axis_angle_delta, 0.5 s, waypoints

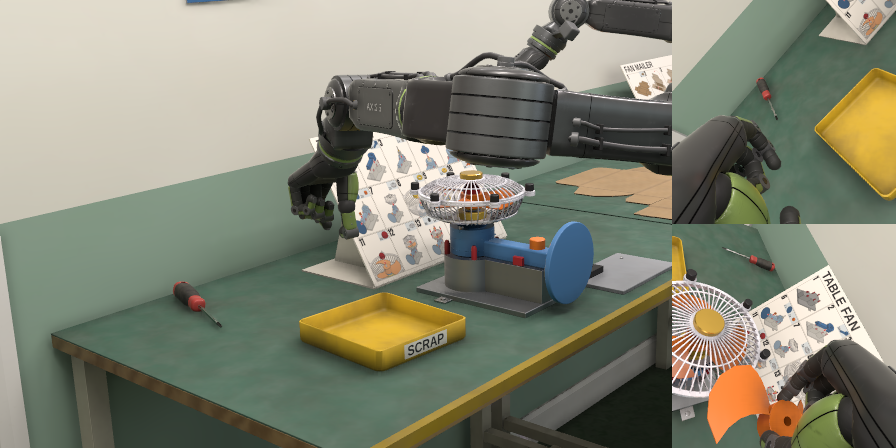R 522 -314 277, 0 -1 -100, 85 52 -1, 16, tips 15 24 124, 15 67 125, 7 45 62, -10 42 56, -22 42 51. L 525 283 215, 1 -2 -100, -87 49 -2, 22, tips 16 -21 106, 16 -73 108, 6 -44 74, -10 -40 66, -21 -39 59. Base. Camera -171 1327 557, 54 -81 -25, -84 -54 -5

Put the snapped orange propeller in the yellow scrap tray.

right position: 0.4 -0.9 -0.5; rotation: 0.72 0.25 -0.65 0.9; gripper: 0.2; thumb: 0.1 1.5 -0.4; index: 0.2 -1.5 -0.4; middle: 0.0 0.0 0.0; ring: 0.0 0.0 0.0; little: 0.1 0.0 0.0
left position: 0.4 -0.9 0.0; rotation: 0.95 0.23 -0.21 1.0; gripper: 2.2; thumb: 0.0 0.1 0.0; index: 0.0 0.0 0.0; middle: 0.0 0.0 -0.1; ring: 0.0 0.0 0.0; little: 0.0 0.0 0.0
base: 0.1 -0.3 -0.2
